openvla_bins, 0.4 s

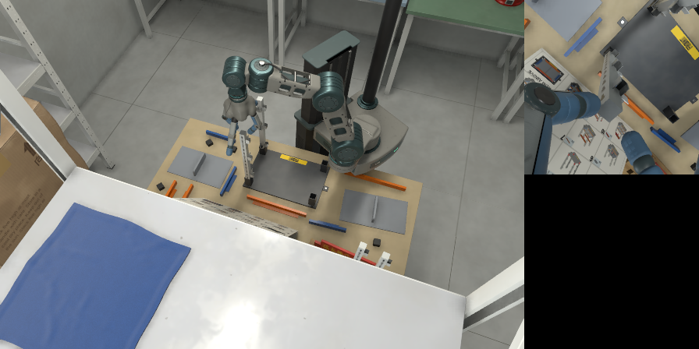R -67 -162 1400, 5 53 84, 93 28 -23, 35, tips 0 -27 158, 116 0 145, 0 27 157, -116 0 145. Base. Camera 1481, -4 -53 -85

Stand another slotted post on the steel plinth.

178 170 81 130 128 130 55 128 128 128 129 128 127 128 128 128 126 128 126 128 128 128
